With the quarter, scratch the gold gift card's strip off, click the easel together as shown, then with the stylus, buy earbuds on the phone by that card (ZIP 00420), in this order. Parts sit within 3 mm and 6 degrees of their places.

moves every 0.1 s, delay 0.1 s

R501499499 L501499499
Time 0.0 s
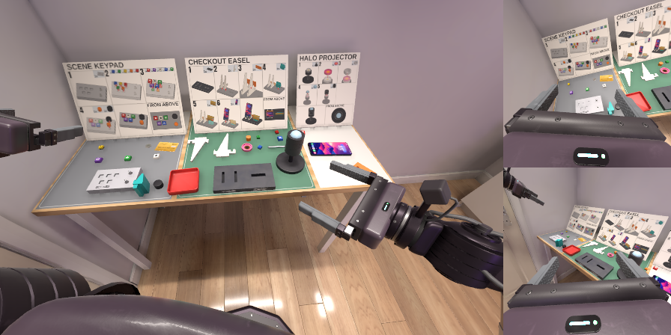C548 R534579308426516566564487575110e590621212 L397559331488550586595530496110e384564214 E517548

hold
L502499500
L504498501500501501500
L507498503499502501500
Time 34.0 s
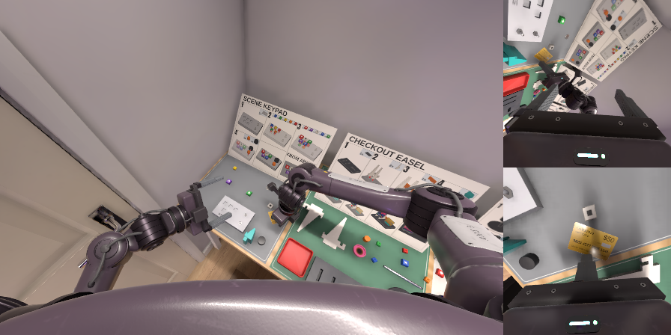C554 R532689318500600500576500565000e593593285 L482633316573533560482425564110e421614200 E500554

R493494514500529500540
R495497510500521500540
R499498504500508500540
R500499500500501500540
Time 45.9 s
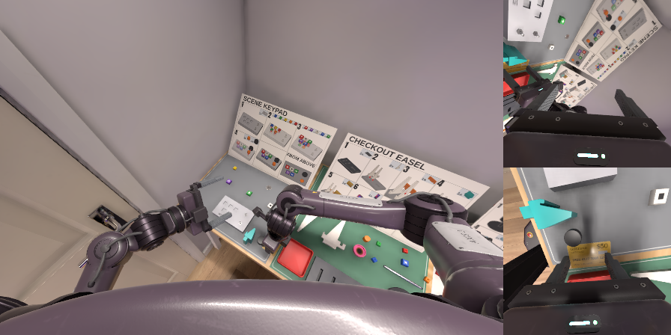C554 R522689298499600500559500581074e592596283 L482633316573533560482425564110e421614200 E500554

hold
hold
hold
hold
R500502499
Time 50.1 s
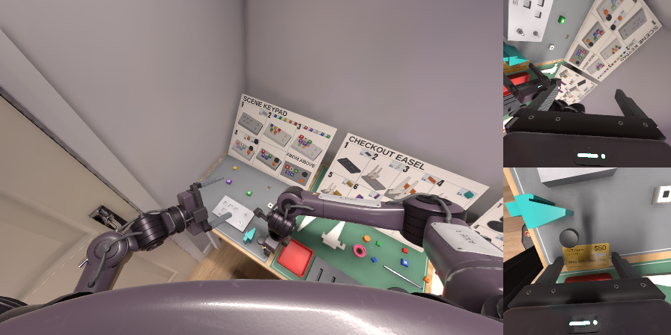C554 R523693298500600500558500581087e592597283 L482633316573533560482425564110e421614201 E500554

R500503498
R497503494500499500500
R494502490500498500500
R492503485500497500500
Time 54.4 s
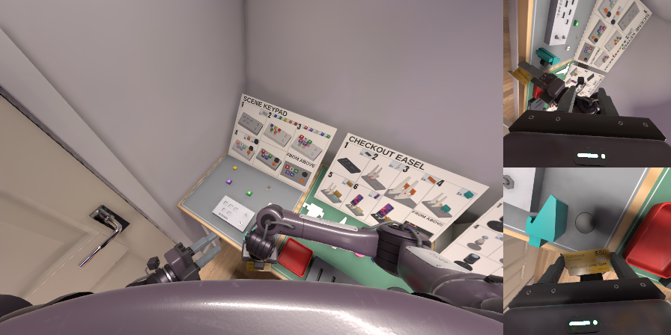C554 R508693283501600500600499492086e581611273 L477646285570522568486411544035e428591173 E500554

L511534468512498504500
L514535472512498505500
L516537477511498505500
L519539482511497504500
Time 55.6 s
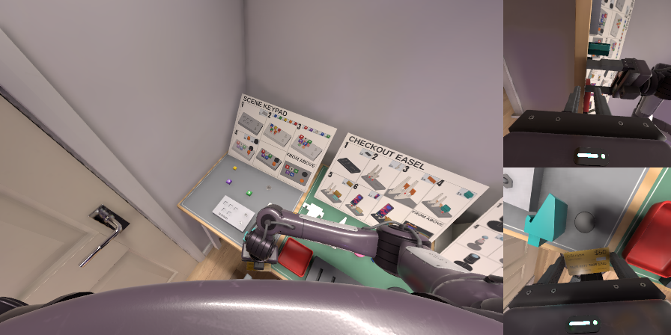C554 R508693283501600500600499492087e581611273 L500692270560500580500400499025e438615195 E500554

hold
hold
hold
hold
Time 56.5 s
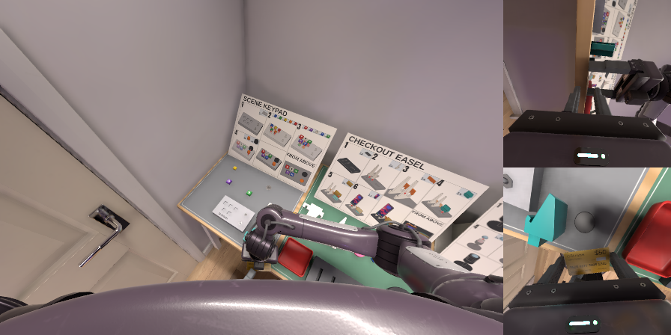C554 R508693283501600500600499492087e581611273 L504693275560500580500400500025e440617198 E500554

L508500509
L505500505
hold
hold
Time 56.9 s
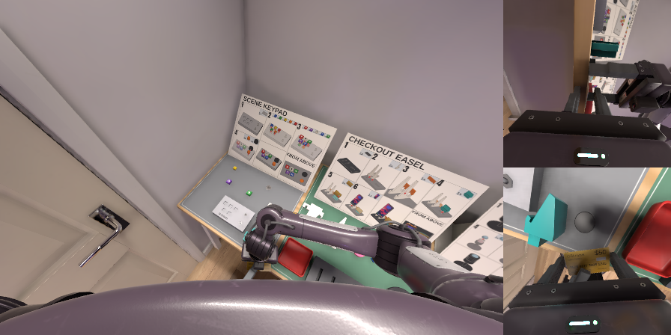C554 R508693283501600500600499492087e581611273 L507693279561500580500400500025e442618200 E500554

L500499499500500500475
hold
hold
hold
hold
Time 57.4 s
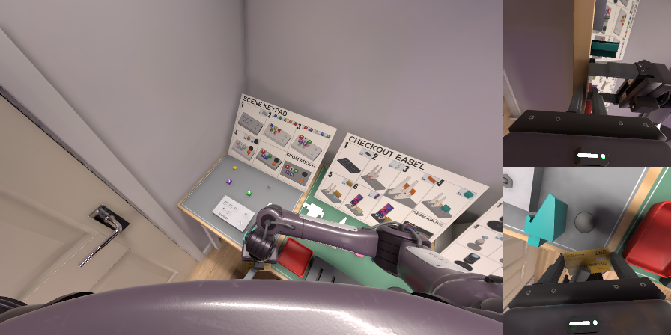C554 R508693283501600500600499492087e581611273 L507693279561500580500400500009e442618200 E500554

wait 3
R500500500
R500499500500500502510
hold
hold
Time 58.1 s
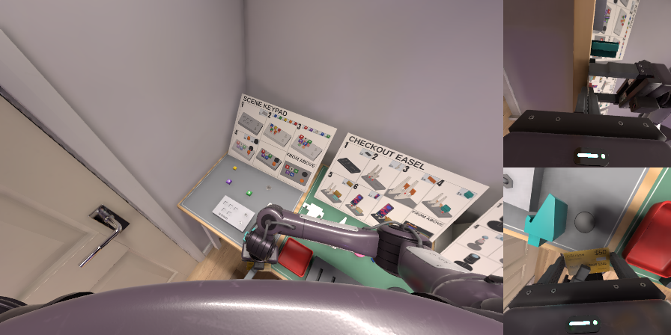C554 R508693283500600500600500492087e581611273 L507693279561500580500400500000e442618200 E500554

hold
L500500499
hold
hold
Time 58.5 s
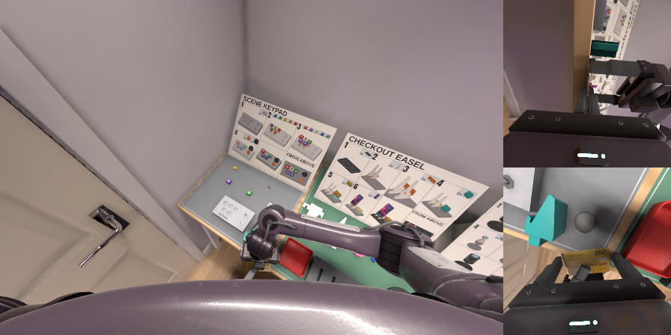C554 R508693283499600500600501492097e582611273 L507693279561500580500400500000e442618200 E500554

hold
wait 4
R500498500
R500489500e499496507
R500478499e499491515
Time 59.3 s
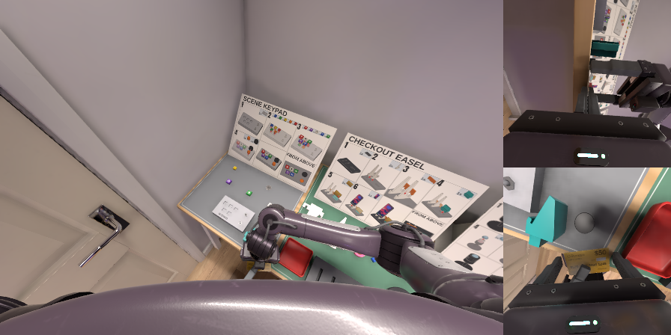C554 R508692283499600500600501492097e582611273 L507693279561500580500400500000e442618200 E500554

R499471499e498484523
R500468500500499500460e497473533
R501470506500496499460e497468536
R503475514500493499460e497467532
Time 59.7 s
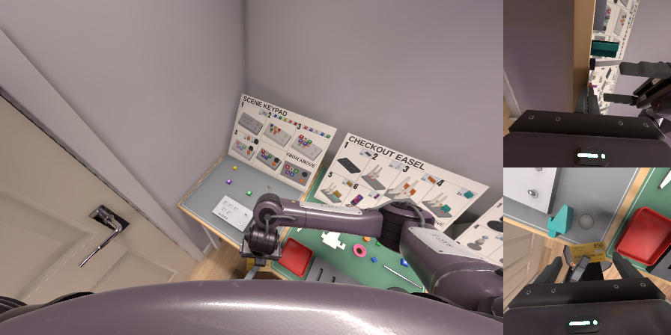C554 R508679284499600501600501493097e582604283 L507693279561500580500400500000e442618200 E500554

R503481522500489500500e500467527
R504486529499485500500e501466524 L500498499
R505488533499484500467e500465521 L499488497e502494489
R505487534500484500500e500464519 L498476496
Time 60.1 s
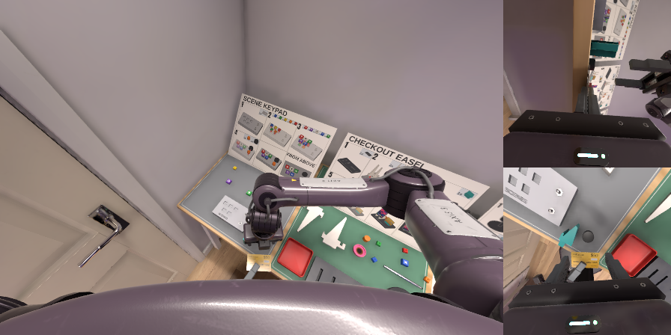C554 R510671295499600500599501512061e581589295 L507692279561500579500400500000e442618199 E500554

R505487533501484500500e498464517 L499465497
R505488532501484500500e497464515 L500457499
R505488533500484500500e496466512 L501452501
R505488534500484500500 L502453502
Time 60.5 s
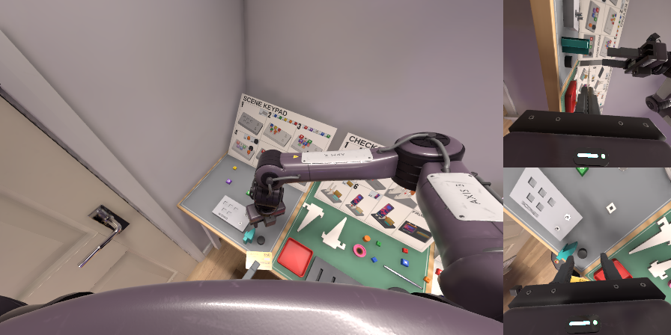C554 R512666310500600500593500536050e581573303 L507675278561500579500400500000e442610187 E500554

R505488534500483500500 L501471501
R505489530500485500500 L500490500
R502493518500491500500
R500498505
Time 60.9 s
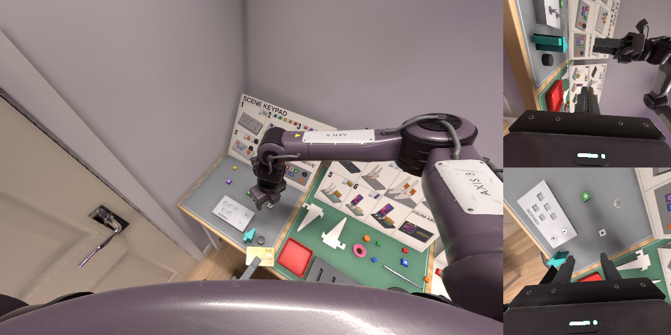C554 R514661324500600500582500557050e579564305 L507665279561500580500400500000e442603180 E500554

R500499499
hold
hold
hold
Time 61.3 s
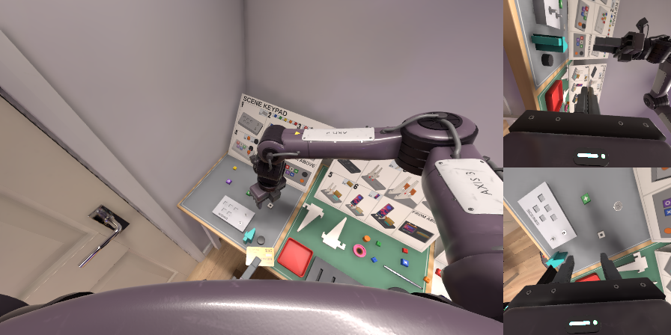C554 R514661324500600500582500558050e579564305 L507665279561500580500400500000e442604180 E500554

R500502499 L500502500
R500509499e500509500 L500509499e501510501
R500517499e500517500 L500517499e501518500
R500521499e500521500 L500521499e500522501
R500521499e500521500 L500521499e500521502
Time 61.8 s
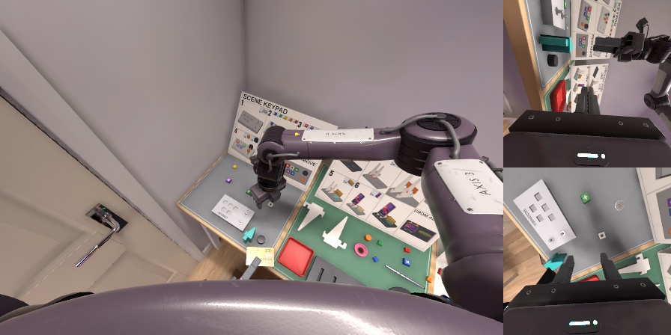C554 R514662324500600500582500558050e579564305 L507666279561500580500400500000e442604180 E500554

R500519499e500519500 L500519499e500520501
R500512499e501514500 L500512499e500515498
L500504499
hold
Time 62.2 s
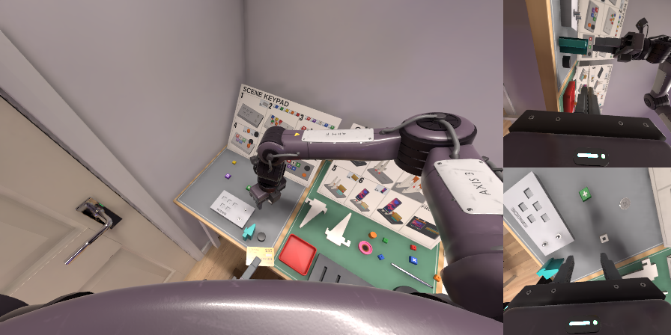C554 R514662324500600500582500558050e579564305 L507665279561500580500400500000e442604180 E500554

hold
hold
hold
R499500500
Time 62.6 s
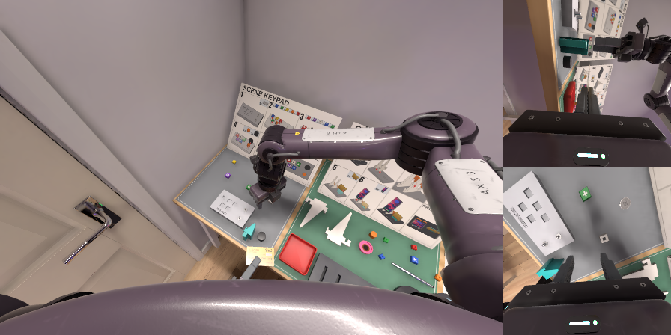C554 R514661324500600500582500558050e579564305 L507665279561500580500400500000e442604180 E500554

R498499504501499501500
R496499511502497501500e497505500
R493499521503496501500e494509500
R491499530504494501500e492510500
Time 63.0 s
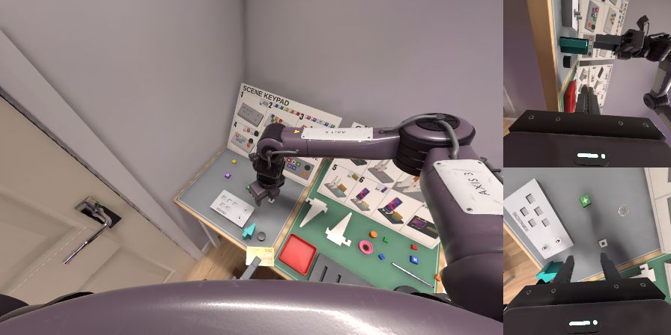C554 R512661328499600502580500560050e578564305 L507665279561500580500400500000e442604180 E500554

R491498536505492501500e490511500
R493499538505492501500e487513500
R496501539505492500500e486515499
R500503537504491499500e485516498
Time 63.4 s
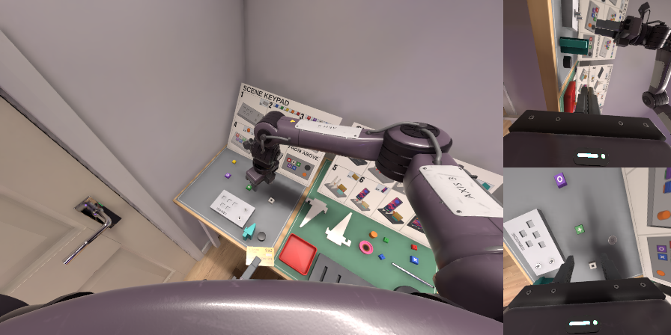C554 R509661344497600508573497569050e574569305 L507665279561500580500400500000e442604180 E500554

R505507532502491499500e485517497
R510511525500492498500e484516497
R513514517498492498500e486516496
R514516509497493498500e487515496
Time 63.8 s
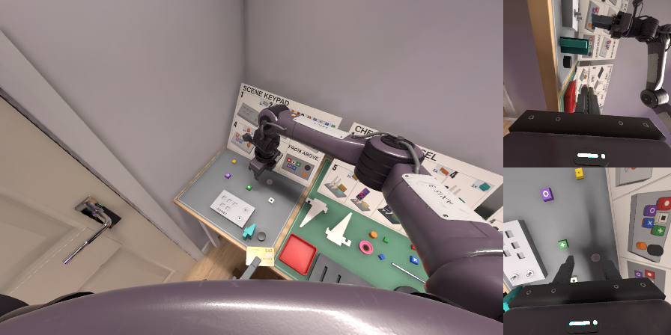C554 R512665358498600508563495578050e567576304 L507665279561500580500400500000e442604180 E500554

R515517503496494498500e488513495
R513515498496494499500e490511496
R510513495496495499500e492508496
R506509495498497499500
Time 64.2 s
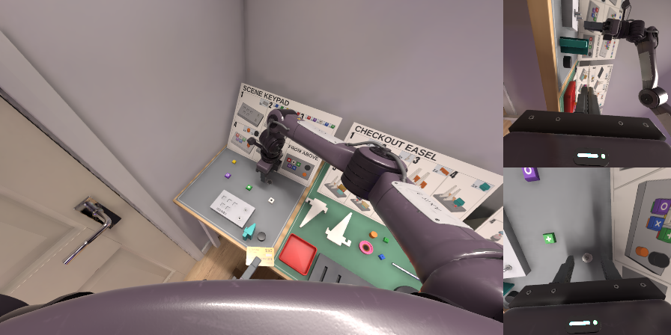C554 R517673359499600502555499584050e562582302 L507665279561500580500400500000e442604180 E500554

R503504498499499500500
hold
R500499499
hold
hold
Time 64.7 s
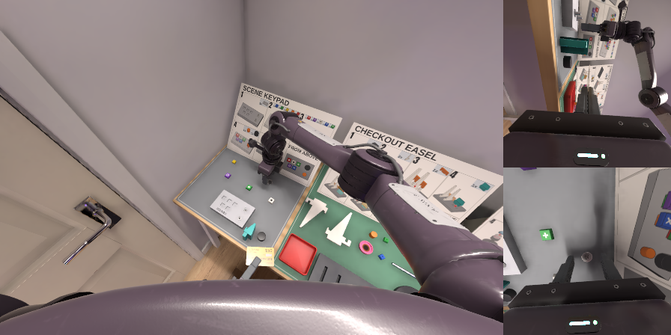C554 R519674358500600500553500585050e560583302 L507665279561500580500400500000e442604180 E500554

R501499499500500500490
hold
hold
hold
hold
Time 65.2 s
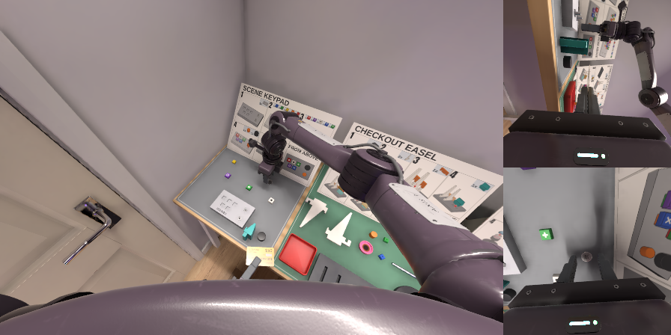C554 R519674358500600500553501585040e560583302 L507665279561500580500400500000e442604180 E500554

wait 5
R499506498501500499500
R498512498
R499514498
R500511499
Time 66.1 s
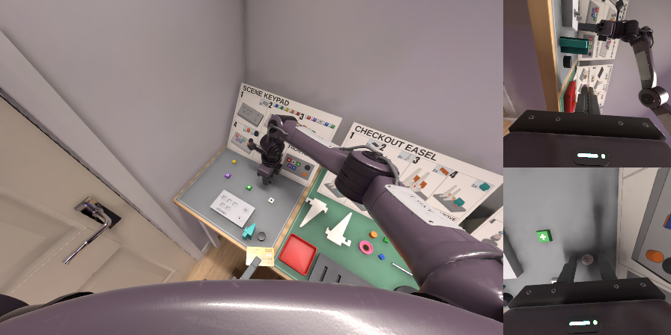C554 R518678358500600500553500585040e559584301 L507665279561500580500400500000e442604180 E500554

R500506499
hold
R500501499500500500460
hold
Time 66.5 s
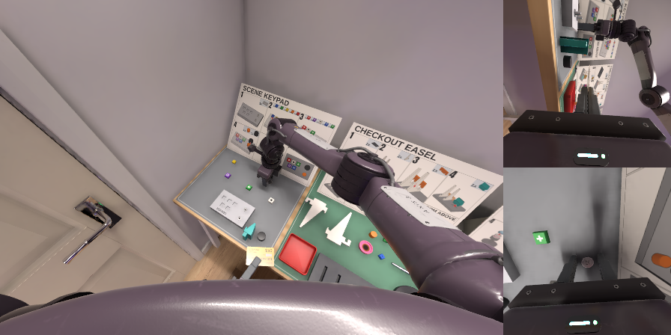C554 R518680359500600500553500585040e557585301 L507665279561500580500400500000e442604181 E500554

hold
hold
R500501499501500500500
hold
hold
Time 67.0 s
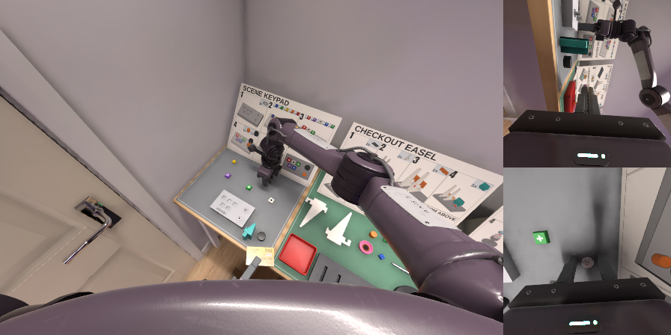C554 R518680358500600500553500585040e557585301 L507665279561500580500400500000e442604180 E500554

hold
hold
hold
hold
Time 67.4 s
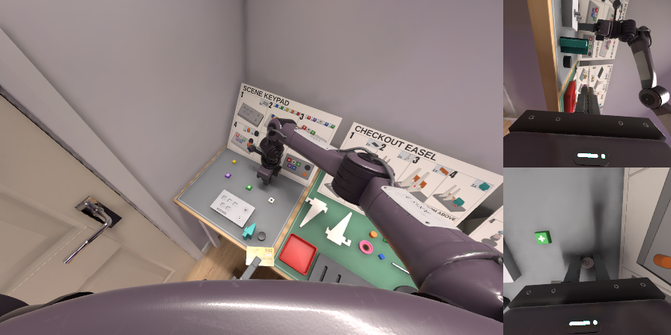C554 R518680358500600500553500585023e557585302 L507665279561500580500400500000e442604181 E500554

hold
hold
hold
R502490500 L496487514496504499500
R501479498501501501500 L491475528491509497500
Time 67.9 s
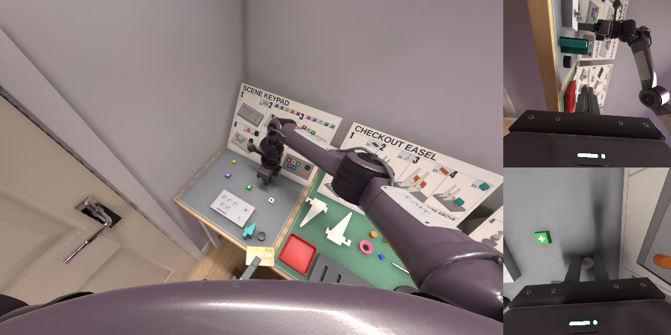C554 R518680358500600500553500585023e557585301 L507665280561501579499400501000e442604181 E500554

R499474492503501507500 L490476533489511497500
R499473485504502512500 L490483534489512498500
R499474479505503516500 L490489533488512498500
R498475476507503520500 L489493533487511498500e485523534
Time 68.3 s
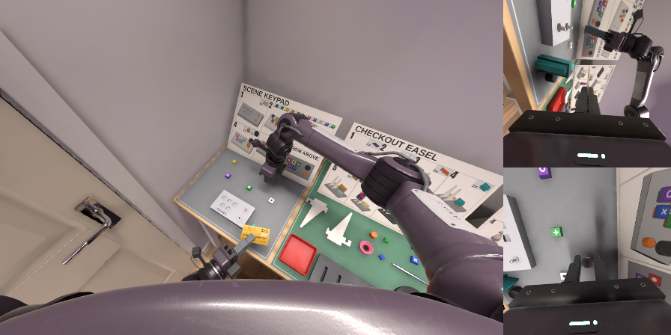C554 R518669354488599506555502583023e573586299 L503656295574510566497402518000e436607184 E500554

R498476474508503524500 L489496535487511498500
R498476472508504527500 L488501538486511498500
R497476470509504529500 L488503535487510499500
R497477469509504530500e547506437 L492501520493506500500
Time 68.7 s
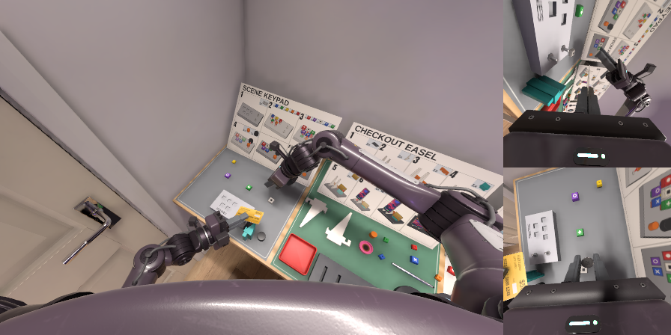C554 R517658342454587519557513581023e600591282 L497655311584520550499408538000e428617203 E500554

R498478468509504531500
R499478467509503531500 L500499498
R500479468509503531500
R500482469509502531500
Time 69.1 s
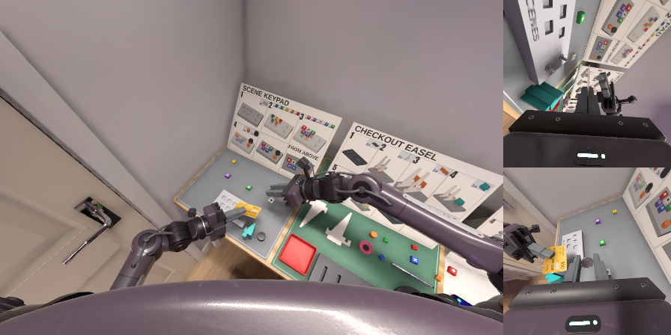C554 R516648329423555531552528580022e618591256 L496655314586522546500409542000e424620211 E500554

R498486472508502528500
R491493479506502521500
R482499487504501514500
R473505495502500507500
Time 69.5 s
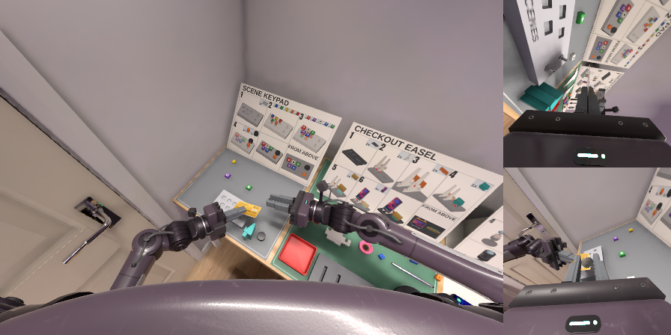C554 R514644318410521537542538582022e621590242 L496655315586522546500409542000e424620212 E500554

R471510500
R475512501
R482511500
R492506500
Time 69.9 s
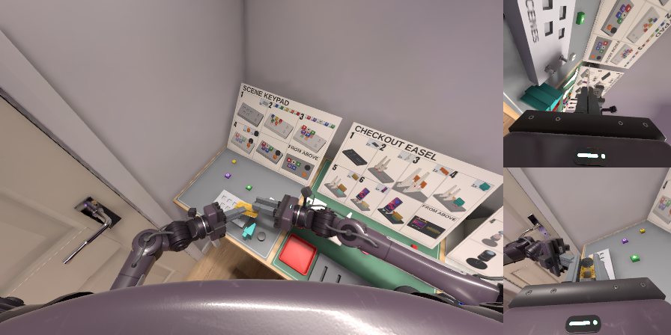C554 R503648318409517537541539583022e615600243 L496655315586522546500409542000e425620211 E500554

hold
R500500498
hold
hold
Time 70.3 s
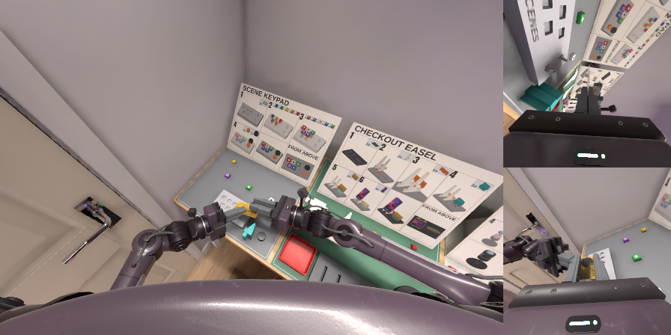C554 R501649318409518537541538583022e613601244 L496655315586522546500409542000e424620211 E500554

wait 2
R510502498500500501500
R518504496501500502500
R510502489
R499500485
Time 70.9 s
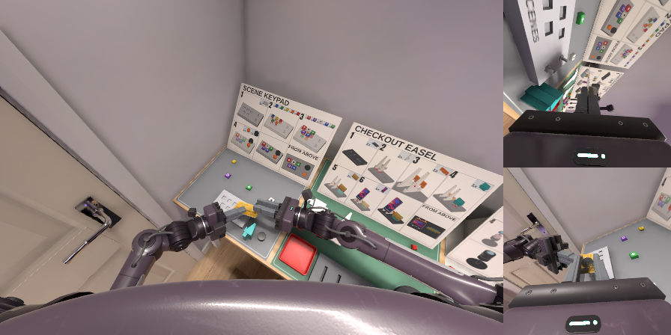C554 R505650318409517537541539583022e615600242 L496655315586522546500409542000e425620211 E500554

R499504495
R504508507
R501504501
R495497490 L500498500500500499500
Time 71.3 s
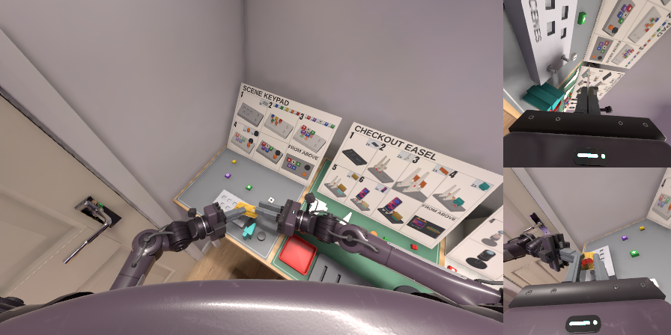C554 R506651316408515537540539583023e615600242 L496656315586522546501409542000e425620212 E500554

R498498496
R501501502
hold
R500500501
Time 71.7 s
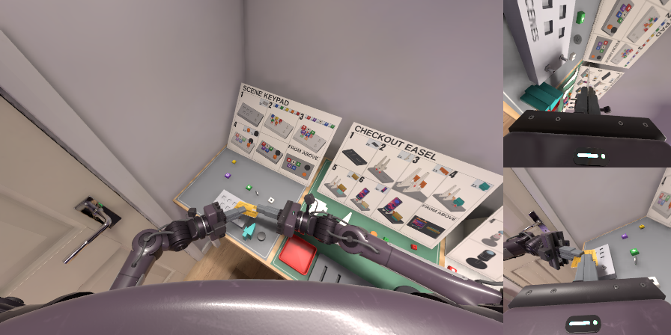C554 R506651315409516537540539583000e615600241 L496655315586522546500409542000e424620212 E500554

R500500500
hold
hold
hold
